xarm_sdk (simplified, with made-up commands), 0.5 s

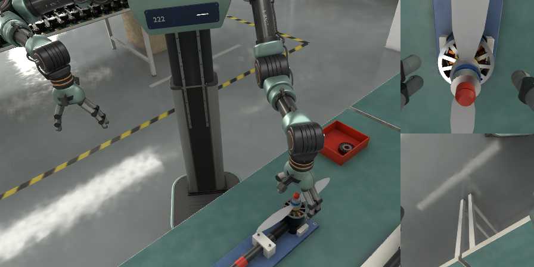R 321 -352 294, 0 0 -100, 0 100 0, 126, tips 0 -75 146, 12 74 147, -12 74 147. L 560 270 125, 0 0 -100, -83 -56 0, 91, tips 0 55 145, 12 -54 147, -12 -54 147. Base. Camera 1121 46 868, -77 -3 -64, 4 99 -10
right.set_servo_cartesian([321.4, -352.3, 293.9, 179.9, -0.1, -180.0])
right.set_gripper_position(850)
right.move_thumb(0.0, -74.9, 145.6)
right.move_index(11.5, 73.6, 146.7)
right.move_middle(-11.5, 73.6, 146.7)
left.set_servo_cartesian([560.5, 269.8, 124.8, 179.9, 0.2, -56.1])
left.set_gripper_position(615)
left.move_thumb(0.0, 54.5, 145.3)
left.move_index(11.5, -53.8, 146.8)
left.move_middle(-11.5, -53.9, 146.7)
base.move(0.0, 0.0, 0.0)

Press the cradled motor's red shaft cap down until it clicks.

right.set_servo_cartesian([321.5, -352.2, 293.9, 180.0, -0.1, -180.0])
left.set_servo_cartesian([561.2, 270.5, 71.4, 179.9, 0.1, -56.1])
left.move_thumb(0.0, 54.4, 144.9)
left.move_index(11.5, -53.9, 146.2)
left.move_middle(-11.5, -53.0, 146.1)
base.move(0.0, -0.1, 0.0)
